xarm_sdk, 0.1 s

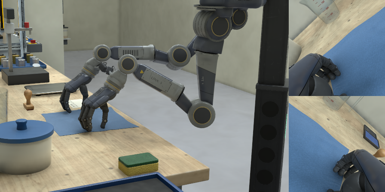R 595 207 915, -1 0 -100, 73 68 -1, 38, tips 15 20 125, 21 73 125, 4 73 125, -12 73 122, -27 75 109. L 436 376 915, 0 0 -100, -73 -68 0, 39, tips 15 -19 125, 21 -74 125, 4 -73 125, -13 -74 121, -27 -75 109. Camera -216 1766 1401, 31 -92 -24, -94 -33 1
right.set_servo_cartesian([595.0, 206.5, 915.0, -179.6, -0.1, 132.9])
right.set_gripper_position(336)
right.move_thumb(14.9, 20.2, 124.6)
right.move_index(20.9, 73.1, 125.3)
right.move_middle(4.2, 73.2, 125.0)
right.move_ring(-12.4, 73.3, 121.8)
right.move_little(-27.3, 75.0, 109.2)
left.set_servo_cartesian([436.4, 376.2, 914.9, 179.8, 0.0, -47.1])
left.set_gripper_position(348)
left.move_thumb(15.1, -19.2, 124.5)
left.move_index(20.9, -73.5, 125.2)
left.move_middle(4.2, -73.4, 124.9)
left.move_ring(-12.9, -73.7, 121.5)
left.move_little(-27.4, -75.1, 109.1)

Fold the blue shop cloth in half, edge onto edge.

right.set_servo_cartesian([594.3, 206.1, 911.2, -179.1, -0.1, 132.9])
right.set_gripper_position(270)
right.move_thumb(14.9, 25.1, 124.6)
right.move_index(20.9, 68.5, 125.3)
right.move_middle(4.1, 69.1, 125.0)
right.move_ring(-12.4, 68.4, 121.8)
right.move_little(-27.3, 70.6, 109.2)
left.set_servo_cartesian([435.7, 375.8, 910.6, 179.3, 0.1, -47.1])
left.set_gripper_position(285)
left.move_thumb(14.7, -23.9, 124.5)
left.move_index(20.9, -69.5, 125.2)
left.move_middle(4.2, -69.4, 124.9)
left.move_ring(-12.8, -68.8, 121.5)
left.move_little(-27.3, -70.3, 109.1)
